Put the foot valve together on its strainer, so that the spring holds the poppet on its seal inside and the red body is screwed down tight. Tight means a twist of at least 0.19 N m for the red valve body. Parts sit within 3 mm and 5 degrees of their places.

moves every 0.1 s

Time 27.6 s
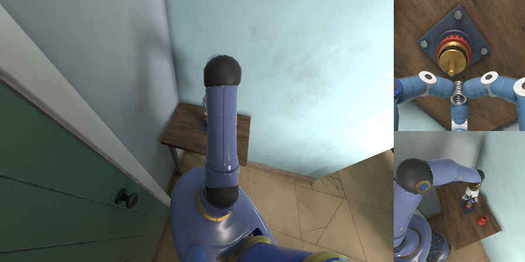C554 R522648397500600500400500491011t500486632i511506632m488507632e518544328

R508499499
hold
R500500500
R499500500500501500500
hold
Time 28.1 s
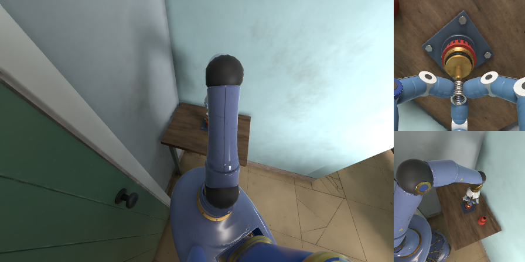C554 R524648397500600500400500492011t500486632i511506632m488507632e519544328

hold
R501503500
R501507500
R501510500
R500512500
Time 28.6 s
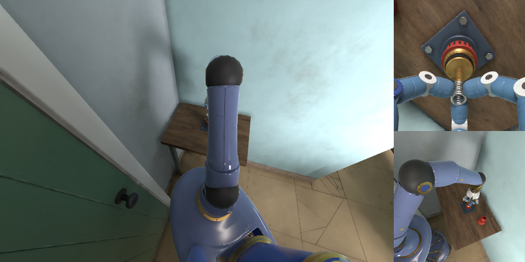C554 R524651397500600500400500492011t500486632i511506632m488507632e519545329

R500515499
R500516500e496506506
R500514500
R500512500
R500508500
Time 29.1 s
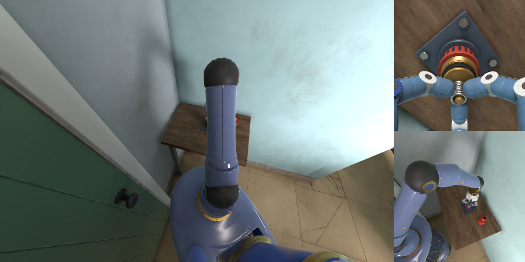C554 R524658397500600499400500492011t500486632i511506632m488507632e518548332

R500505500
Rm503497497
hold
hold
Rt500502499i498499499m502499499
